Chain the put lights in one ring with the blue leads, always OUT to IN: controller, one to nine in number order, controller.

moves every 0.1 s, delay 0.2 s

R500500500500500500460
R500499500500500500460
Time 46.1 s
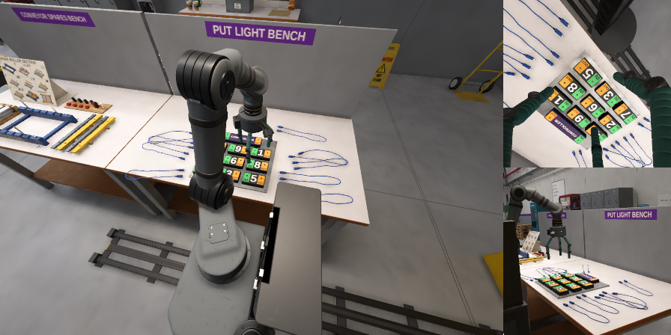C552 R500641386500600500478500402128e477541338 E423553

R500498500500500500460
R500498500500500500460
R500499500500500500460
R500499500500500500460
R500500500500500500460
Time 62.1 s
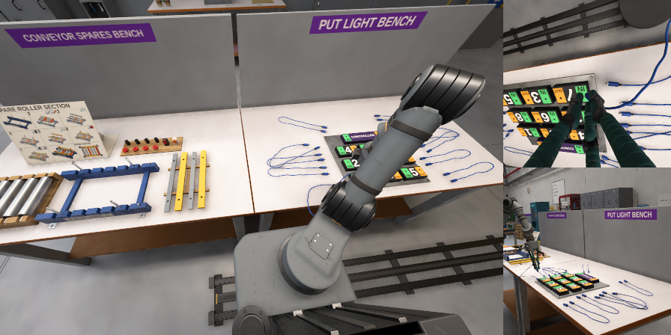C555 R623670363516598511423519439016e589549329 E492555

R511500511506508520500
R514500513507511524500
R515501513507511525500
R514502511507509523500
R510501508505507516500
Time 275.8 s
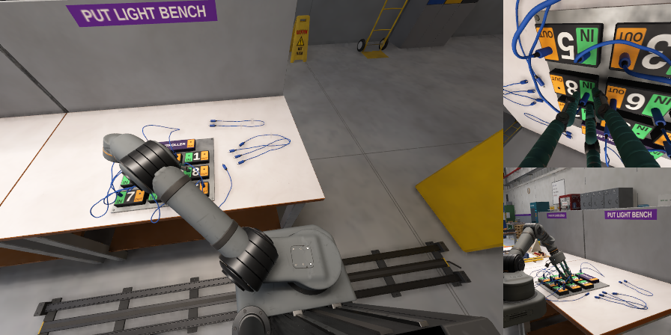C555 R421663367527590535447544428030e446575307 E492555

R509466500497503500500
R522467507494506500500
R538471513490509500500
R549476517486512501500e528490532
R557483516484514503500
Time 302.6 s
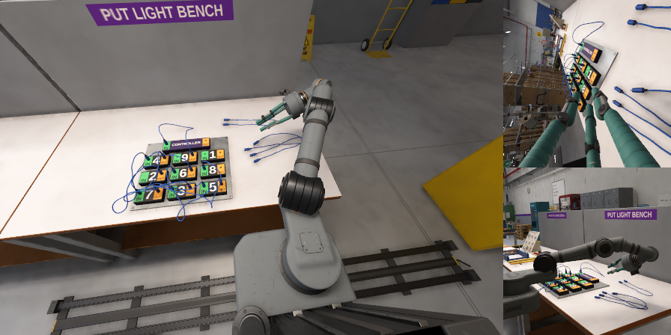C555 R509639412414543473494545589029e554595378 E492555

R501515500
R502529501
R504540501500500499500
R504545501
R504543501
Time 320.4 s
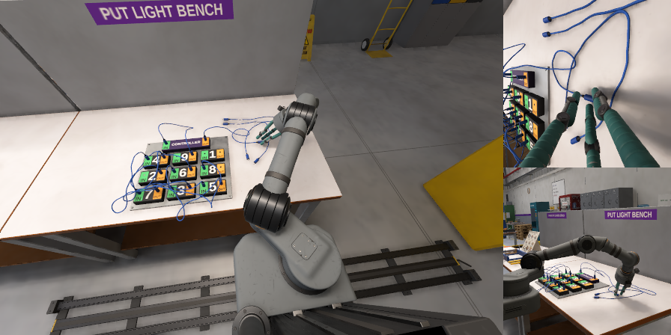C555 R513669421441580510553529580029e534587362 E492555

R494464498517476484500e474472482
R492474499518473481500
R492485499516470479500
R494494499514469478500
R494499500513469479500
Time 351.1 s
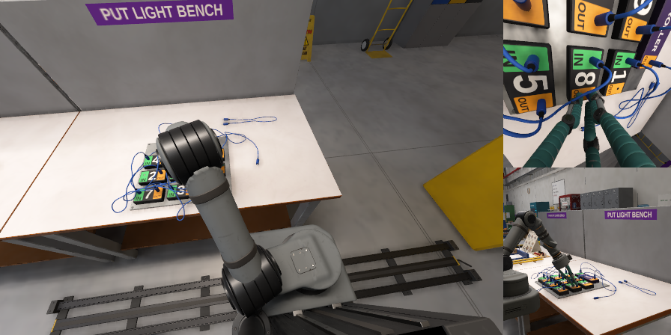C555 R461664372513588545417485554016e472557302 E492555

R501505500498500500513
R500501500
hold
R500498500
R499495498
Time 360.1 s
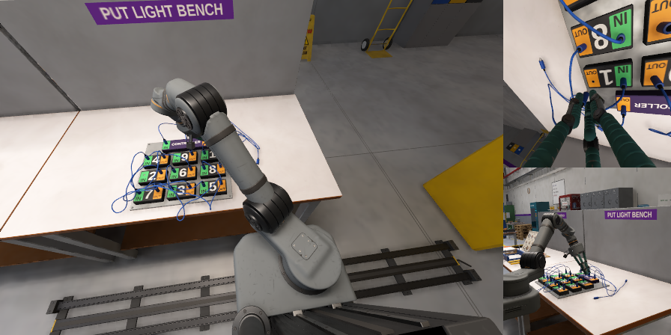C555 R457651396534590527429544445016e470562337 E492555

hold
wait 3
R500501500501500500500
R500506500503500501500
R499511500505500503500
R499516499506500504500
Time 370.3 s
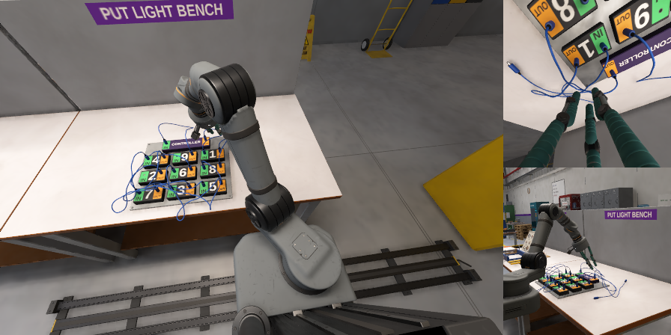C555 R459641410499589546404511476029e491548333 E492555

R511501536502511526500
R510501530501509521500
R507501524500507519500
R506501523499506518500
R507501523498506518500
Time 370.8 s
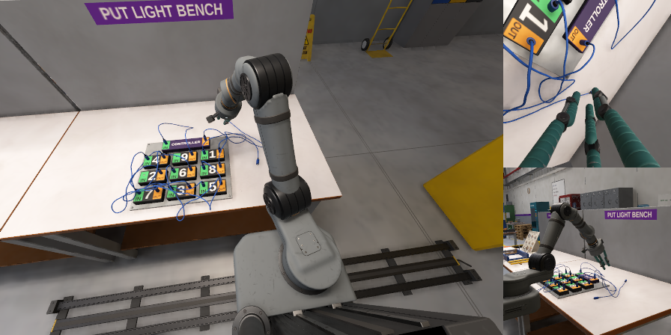C555 R465641429470579554406466498029e511551346 E492555

R506501522497505519500e539526517
R504501521497504519500
R505504526497505522500
R507509532495506527500
R509520532494506527500
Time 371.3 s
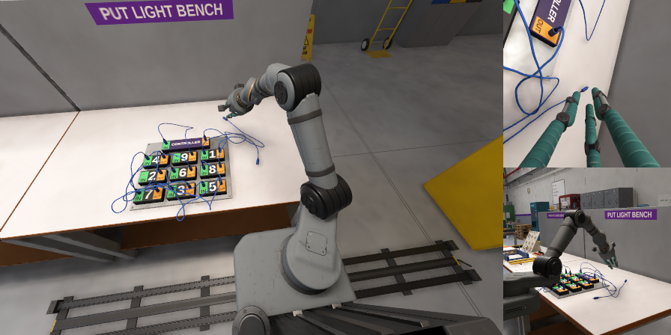C555 R469641442452568555423437511029e530565356 E492555

R507532528495504523500
R504540522496503519500
R505542518496502517500
R504535513497501513500
R502525509498501508500
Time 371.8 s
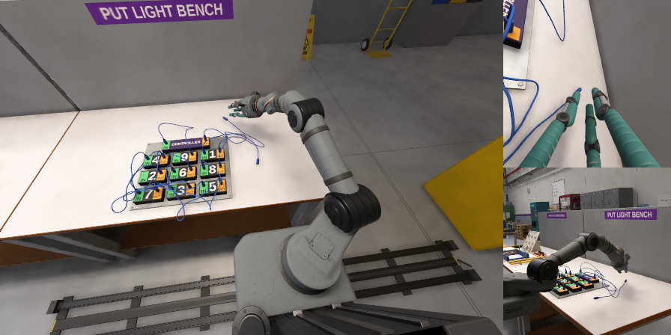C555 R474656457433550555456414525029e541597367 E492555

R499513503499501504500
R500505500
hold
hold
hold
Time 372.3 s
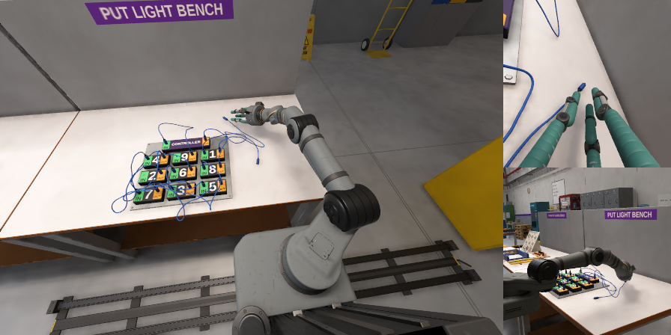C555 R475665460429544554465410528029e542606369 E492555

hold
hold
R492503504500502500500
R483507508500504500500
R474512511501505500500
R472514513501506500500
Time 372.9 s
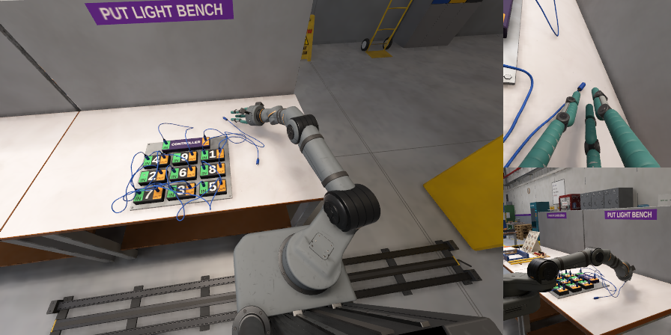C555 R472666461430544556466410528029e538608370 E492555

R479513511
R488511508501503500500
R495508505
R497505502
R499503501
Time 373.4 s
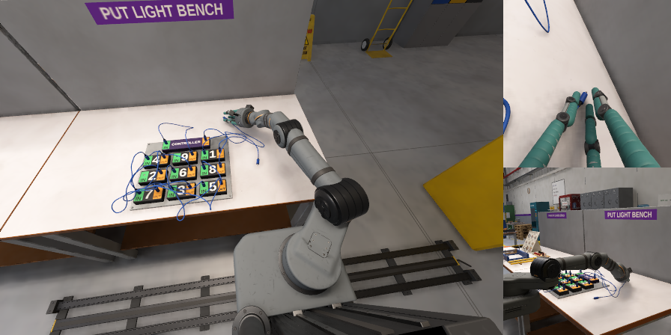C555 R462672466434544561468410530029e530616371 E492555

hold
hold
R499503501499499499478
R498504501
R498504501
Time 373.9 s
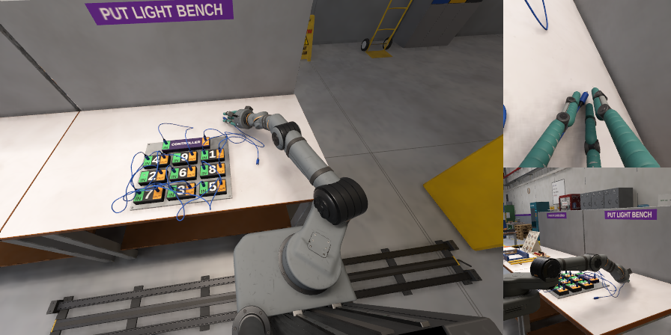C555 R462673467434543561468410530028e529616372 E492555

hold
hold
hold
hold
hold
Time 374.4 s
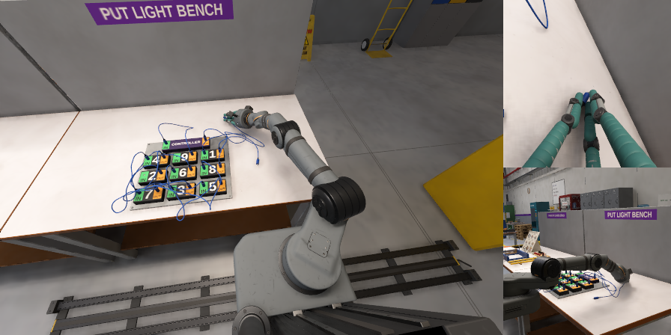C555 R462673467434544561468410530017e529616372 E492555

hold
hold
R498498499
R498492498501499499500
R496477495503495495500
R494463490505491491500
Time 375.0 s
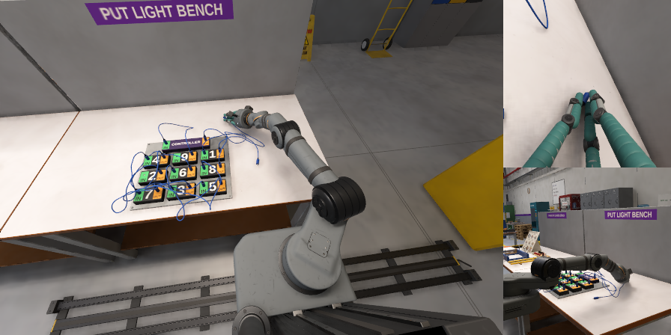C555 R461673467434544560467410530017e529615372 E492555

R488452484507485486500
R483447479509480482500
R479451474509478480500
R475460468510478479500
R470476461510478479500
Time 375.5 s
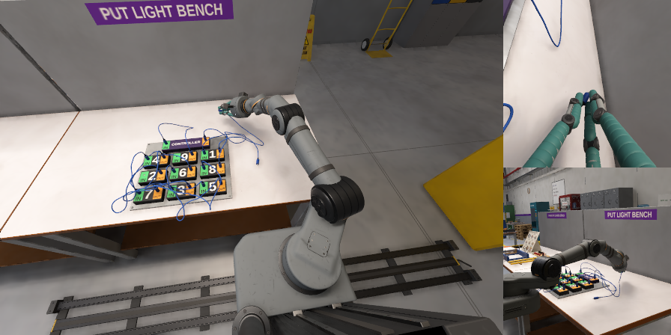C555 R456650459431552550443418507016e525588371 E492555

R465488455510478479500
R461497451511478479500
R460499448511478479500
R460500448510478479500
R460500449510478478500
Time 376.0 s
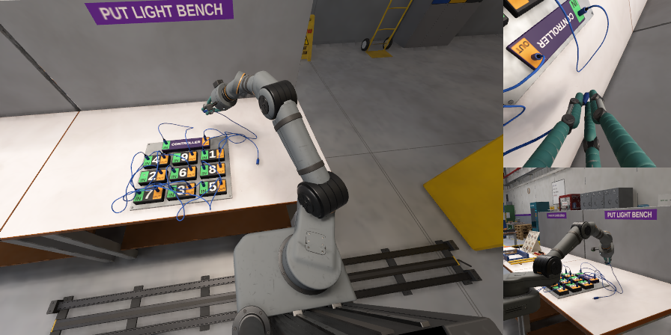C555 R438641437438570536422448465016e510571360 E492555

R460501449510478478500
R460500449511478479500
R460500449511478479500
R460500449511479479500
R459500449511479479500
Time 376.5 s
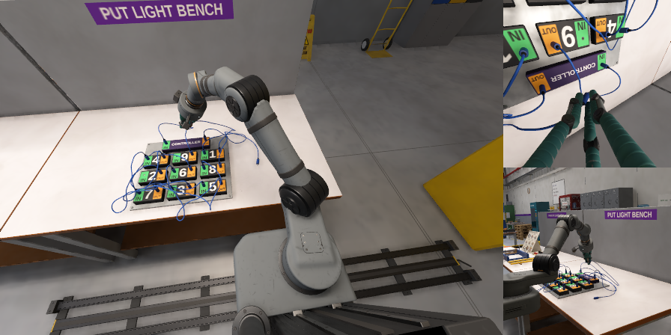C555 R416641409455584528433488427016e488564347 E492555

R460499449511478479500
R460500449511478479500
R460501449511479479500
R460503450511479479500
R463508453511480481500
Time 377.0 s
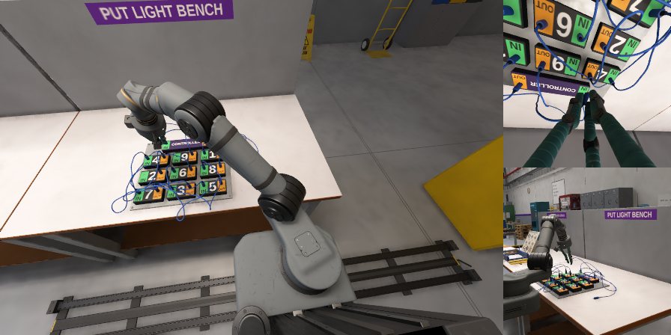C555 R394641382477592532470525408016e460569329 E492555

R470517461509484484500
R477524471507487488500
R485523482505491492500
R492516490503495496500
R497507496
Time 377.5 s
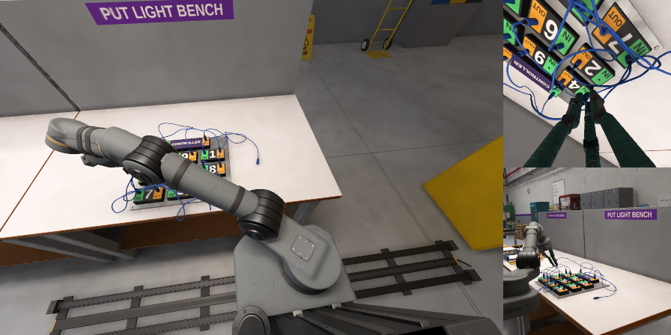C555 R379647362493591541507542409016e441581313 E492555

hold
hold
hold
hold
hold
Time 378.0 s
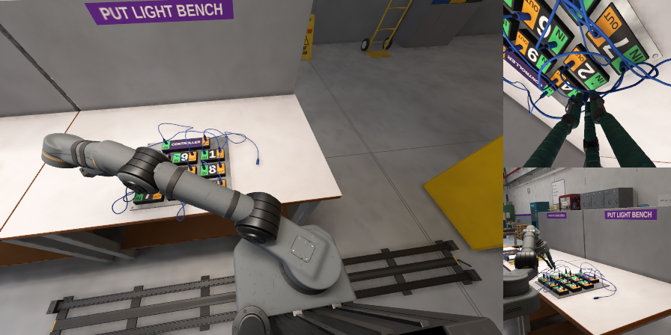C555 R377651360494590543512544411016e438584310 E492555

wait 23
R500506500
R499513501
R499517501
R499518501
R500514501
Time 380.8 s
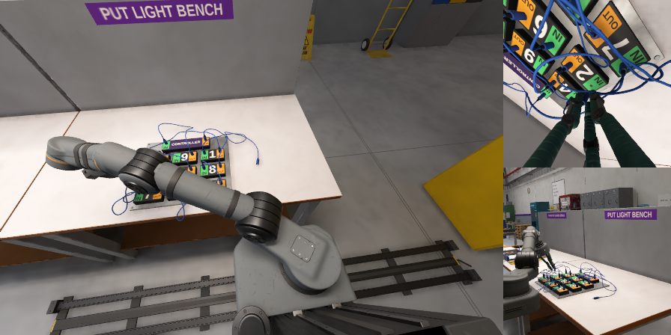C555 R377656360494590544512544411016e438586311 E492555

R500508501
hold
hold
hold
hold
hold
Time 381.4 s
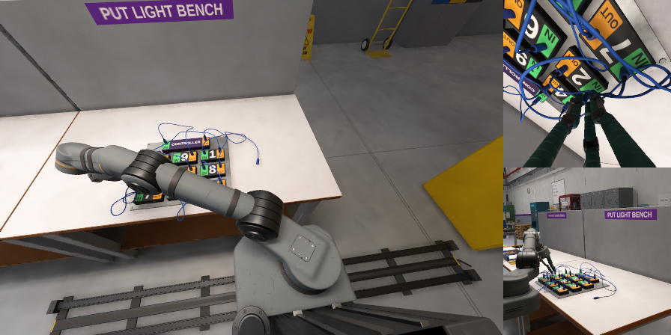C555 R377660360494590543512544411016e437588312 E492555

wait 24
R500501500
R501502501
R501504501
R500505500
R500504499
R500503499
hold
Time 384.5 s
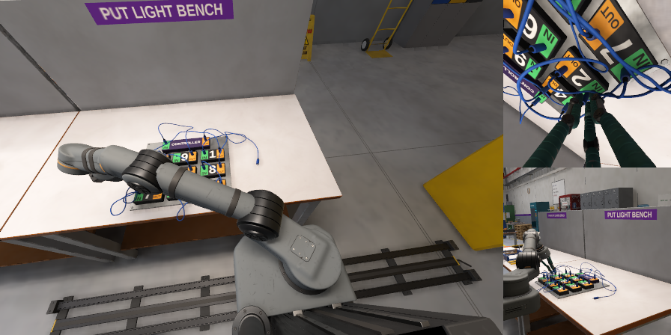C555 R377662360494590544512544411016e437588312 E492555

hold
hold
hold
R500504499
R500505499
R501509499
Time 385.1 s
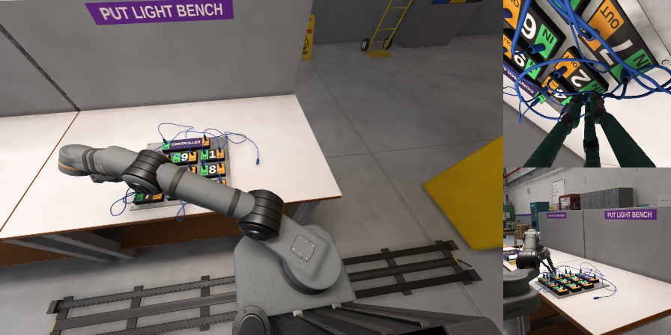C555 R377662360494590544512544411016e437588312 E492555

R502512499
R503514499
R503514499
hold
R503513500
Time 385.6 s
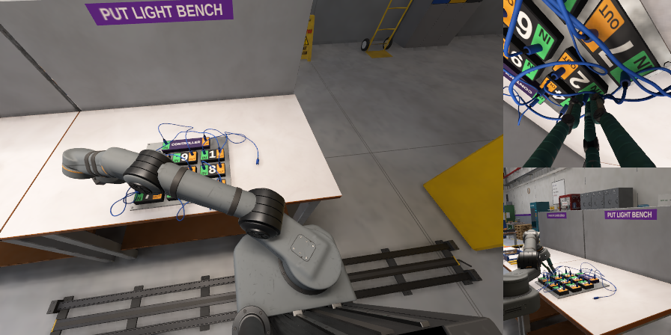C555 R376664361492589545512546412016e438588312 E492555

hold
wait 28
R502507500497500498513
R501502500
R500500501
R500497500
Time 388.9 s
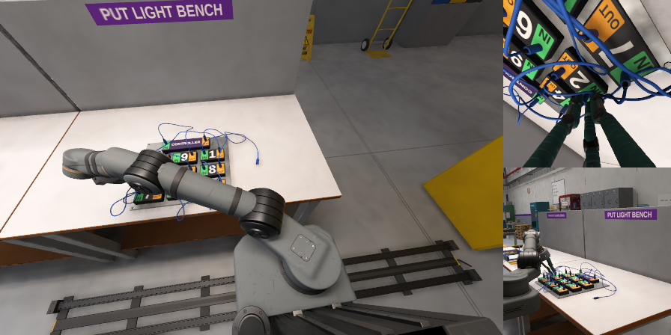C555 R377664360493590544513544411020e438589312 E492555

R500495497
R500489496500501500500
R502478495499503501500
R506467495498506502500
R514460499495512504500
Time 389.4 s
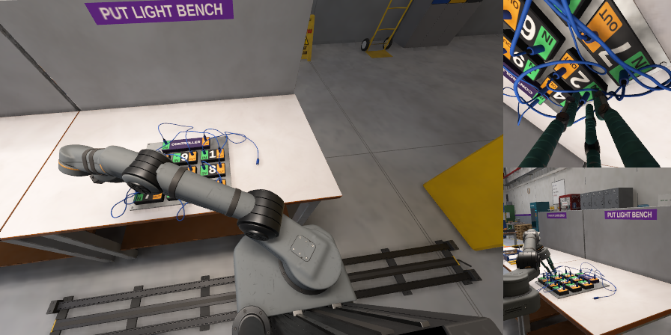C555 R377660359494590543512543411030e438586311 E492555

R522459504492518506500
R536468510490522507500
R548481514489525507500
R557492517489526506500
R561498517489526506500
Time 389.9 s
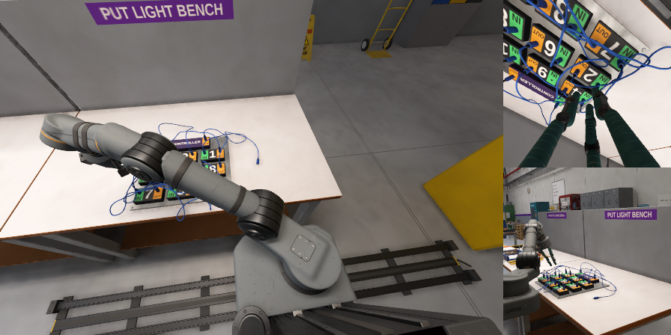C555 R387642360495594534486533407030e446574315 E492555

R562500516489525505500
R563499516489525504500
R562499516489526503500e546484522
R562500516490526502500e543488521
R562500517489526501500
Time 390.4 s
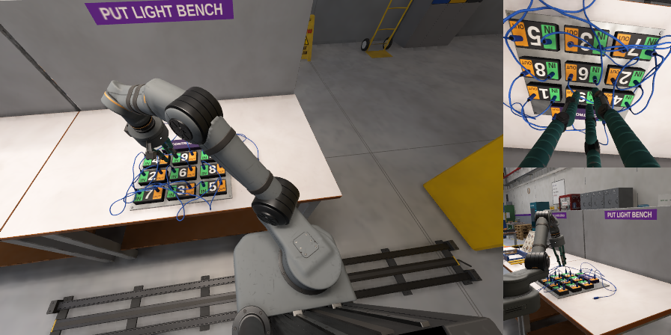C555 R422640370497599515436510423030e477556330 E492555

R561499517489526500500
R561499517489526499500
R561500516490526498500
R561500516490526497500
R561499516490526496500
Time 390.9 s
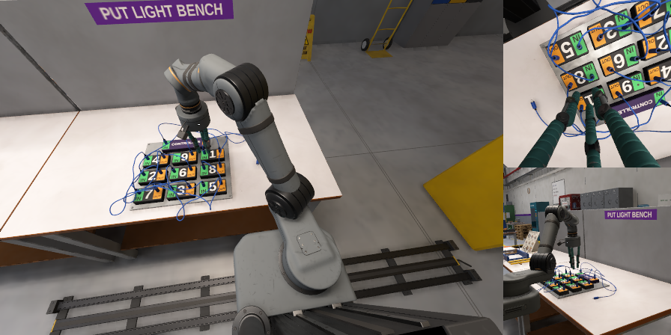C555 R456639379498600497407497462030e498551340 E492555

R561500517490526495500
R560501517490526494500
R557507515490526493500
R551514514491526493500
R542525511491525492500
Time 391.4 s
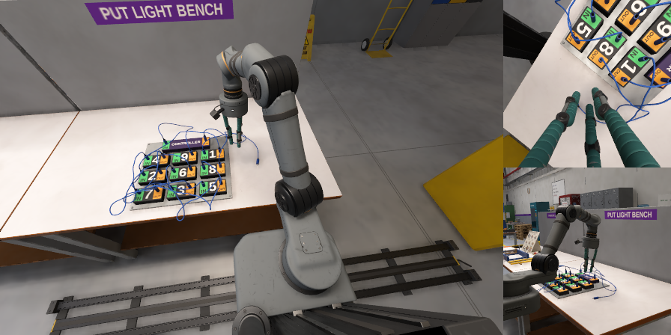C555 R489639388500598479401502512030e513554352 E492555

R533532508491523492500
R521528506494517493500
R512518503497510495500
R505508501499505498500
hold
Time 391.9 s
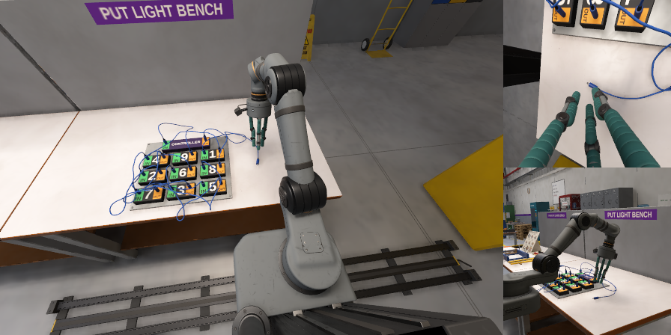C555 R507652392500593464414519548030e519565364 E492555

hold
hold
hold
hold
R499509496
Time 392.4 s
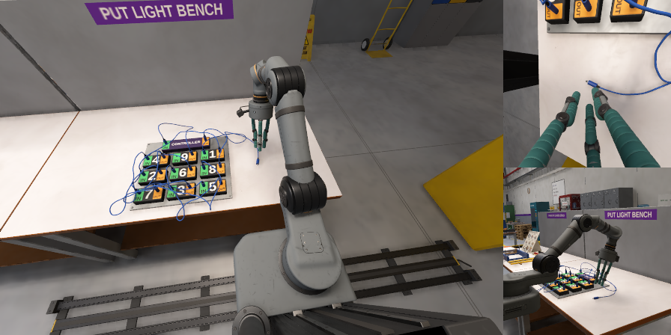C555 R508653393500593464416520550030e520565365 E492555

R498519492501501500500
R496532487502503501500
R495540485502503501500
R497535487501503501500
R498525491
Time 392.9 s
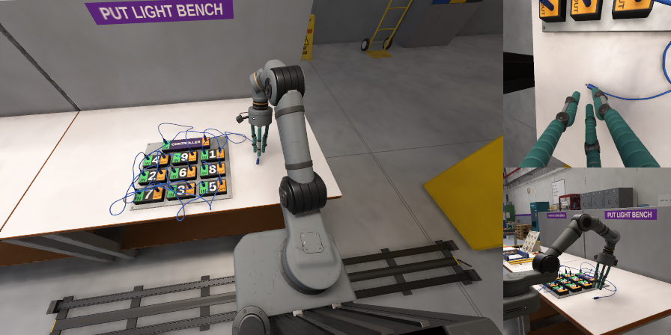C555 R507664388499594465417518553030e519565365 E492555

R499514496
R499507498501500500500
hold
hold
hold
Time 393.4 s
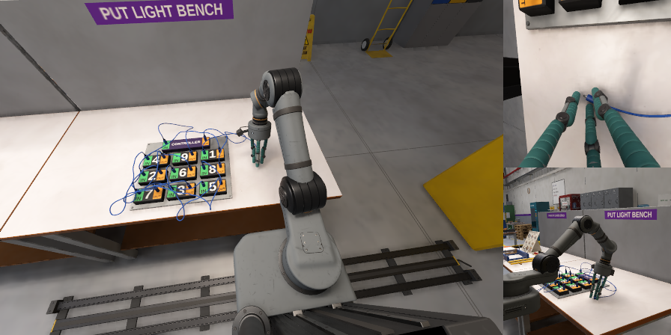C555 R506674385497594466418517555029e518566366 E492555

R500502500499500500477
R501503500
hold
hold
hold
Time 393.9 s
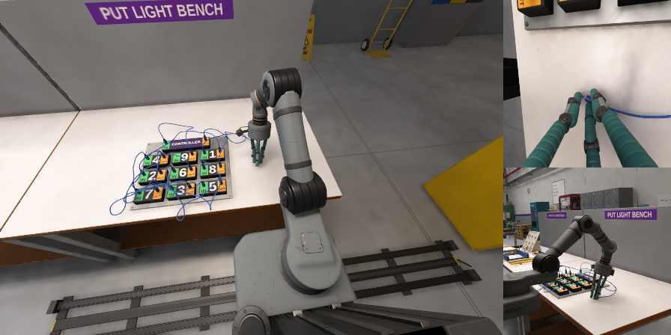C555 R506674385497594466418517555018e519567366 E492555

hold
hold
R501497500
R502493501500498500500
R505487506500491500500
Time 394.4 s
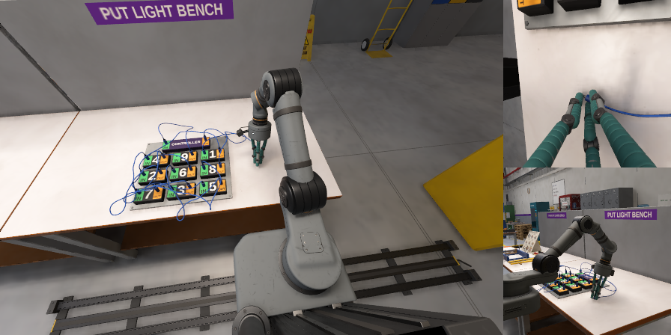C555 R506674385497594466418518555016e518567366 E492555

R510483511500481500500
R517484519500471500500
R524488527500463500500
R531493534500460500500
R535497538500459500500
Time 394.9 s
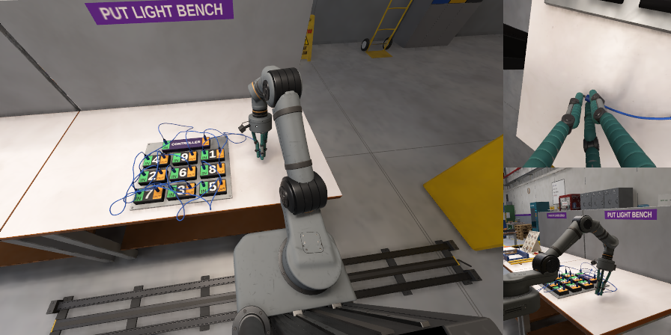C555 R513666393511594468403517517016e518568367 E492555

R538500540500458500500
R538502541500459499500
R535508537501462499500
R529514532501467500500
R520517522501477500500
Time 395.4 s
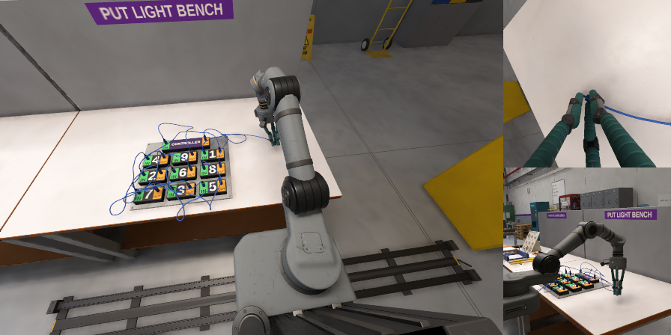C555 R533667413530594483418517446016e521575372 E492555

R511517513501486500500
R504512506
R500507501
hold
hold
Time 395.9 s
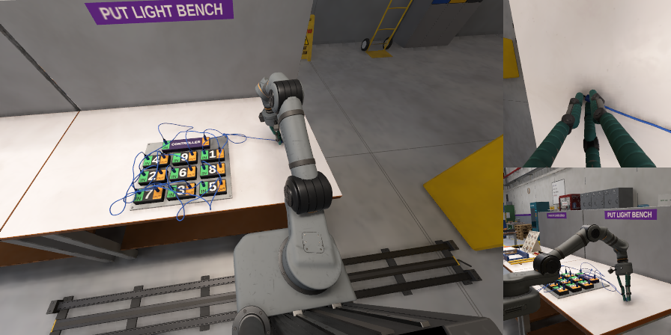C555 R539674420533594491433517428016e523579374 E492555

hold
R500500500500500500513
hold
hold
hold
hold
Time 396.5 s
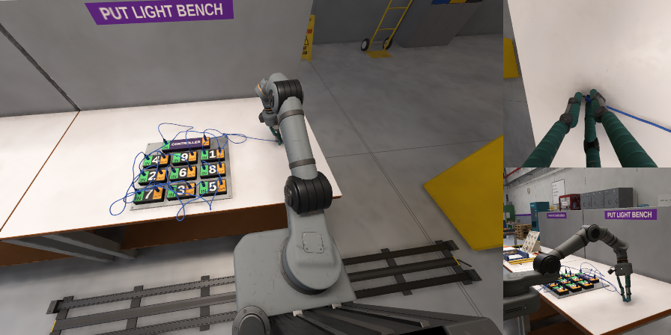C555 R539674420533594492433517428027e523579374 E492555

hold
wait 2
R499498500
R498493501
R495482501
R492469501500499499500
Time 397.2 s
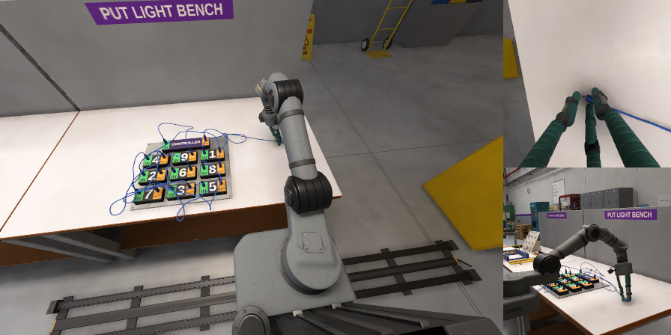C555 R538673420533594492433517428030e523578374 E492555

R489459502500497495500
R487456502500496491500
R485464501499493485500
R483479501498490478500
R480493502498488473500
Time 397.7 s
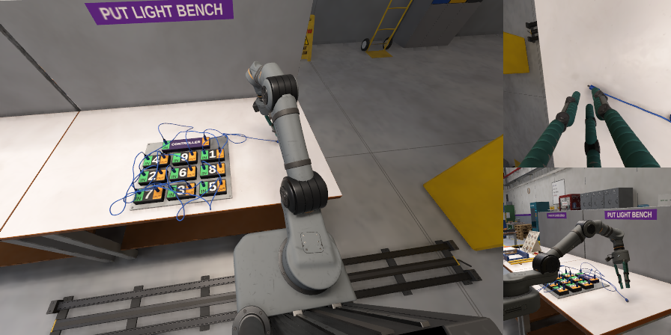C555 R532653421545589494441525423030e514573370 E492555

R479502502498488471500
R479511501498489473500
R479523502497491477500
R482527502498494484500
R488524501499497490500
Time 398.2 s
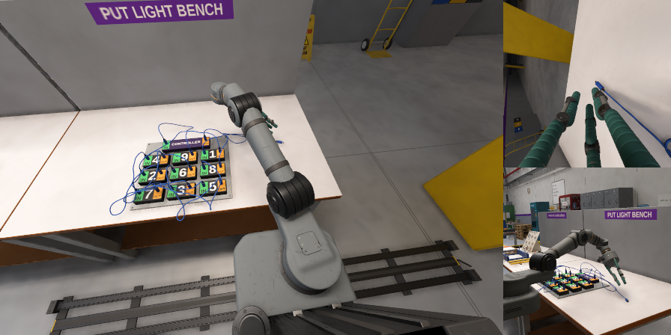C555 R521656422580559504474542413030e488594370 E492555

R495515500
R498507500500499499500
hold
hold
hold
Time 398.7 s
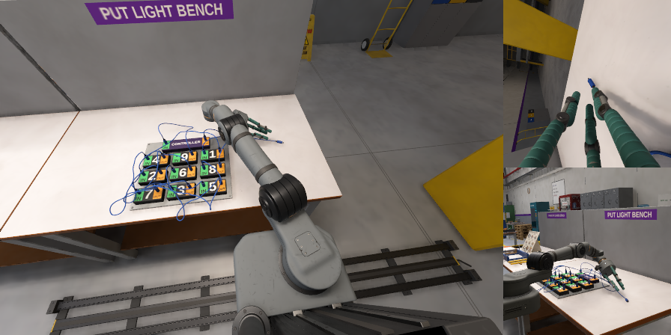C555 R518663422585552506480543412030e482606369 E492555

hold
R509504499
R519508498
R530514498
R534518497
R527518497
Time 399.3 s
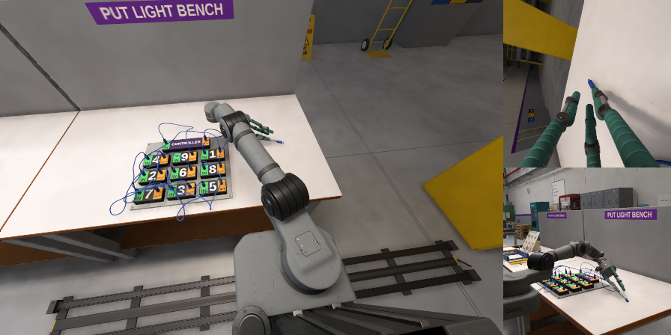C555 R523665422586551506480543412030e487602371 E492555

R516514499500500500500
R507509500
R504505501
hold
R501501500
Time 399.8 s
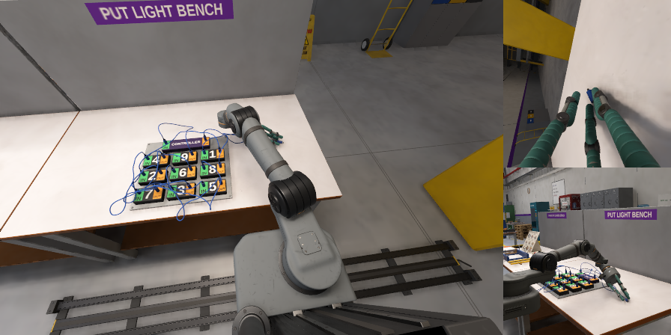C555 R534673421586551506480543412030e492602373 E492555

hold
hold
R501502500500500500477
R501503499
hold
hold
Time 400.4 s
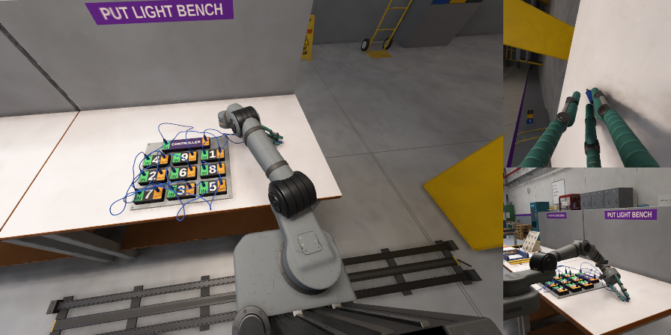C555 R534673421586552506480543412023e492602373 E492555

hold
hold
hold
R500497501
R499491500500501501500
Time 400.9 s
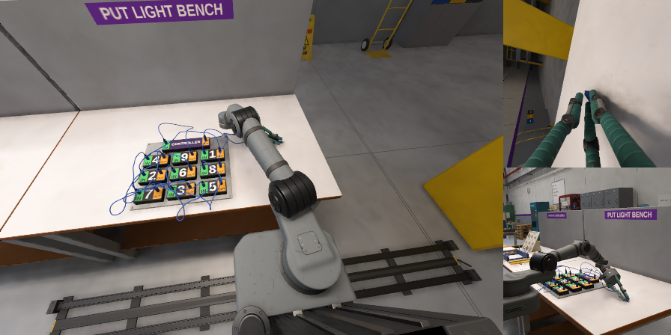C555 R534673421586551506480543412017e492602373 E492555

R495478499503503503500
R489465497506506506500
R482454495509511509500
R477448494512514512500
R471451492514516513500
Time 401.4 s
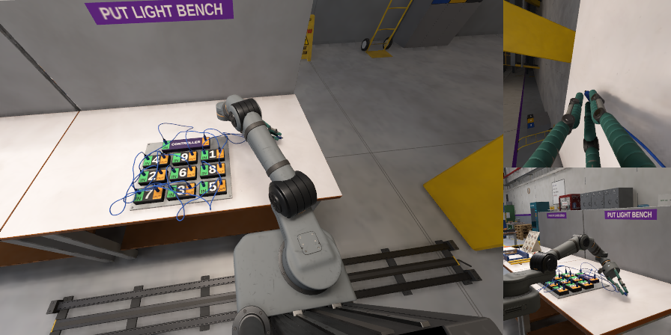C555 R529659420581559503469548418016e493589370 E492555

R466459490514517513500
R456474489515517513500
R447488487515516514500
R441496485515516514500e486495488
R440498484515517514500
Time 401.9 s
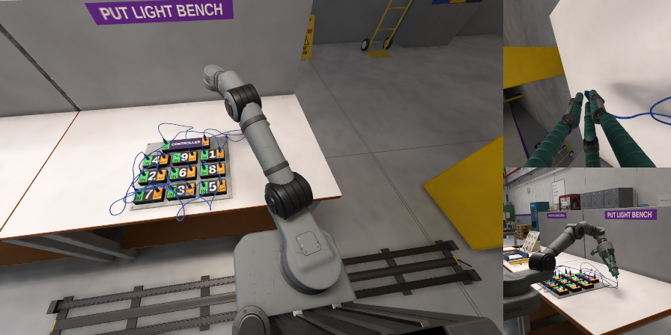C555 R508641414563577500434554447016e490576363 E492555

R441500484515517515500
R439501484515516515500
R439500484515516515500
R439500484515516515500
R439500485515516515500e490498482
